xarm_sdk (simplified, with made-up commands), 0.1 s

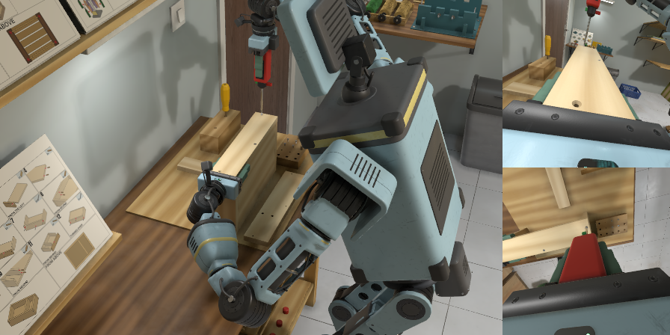R 439 -256 376, 1 -1 -100, -1 -100 1, 42. L 424 7 197, 1 -100 0, -100 -1 0, 75. Base. Camera -194 1407 1281, 30 -76 -58, -93 -37 0
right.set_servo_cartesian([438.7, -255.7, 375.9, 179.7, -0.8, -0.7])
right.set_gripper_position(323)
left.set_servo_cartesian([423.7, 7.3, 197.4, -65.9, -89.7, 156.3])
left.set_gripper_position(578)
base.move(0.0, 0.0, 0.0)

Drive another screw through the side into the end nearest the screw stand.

right.set_servo_cartesian([439.8, -256.1, 362.0, 179.8, -0.1, -0.8])
right.set_gripper_position(247)
left.set_servo_cartesian([424.4, 7.2, 197.0, -74.9, -89.5, 165.8])
left.set_gripper_position(501)
base.move(0.0, 0.1, 0.0)
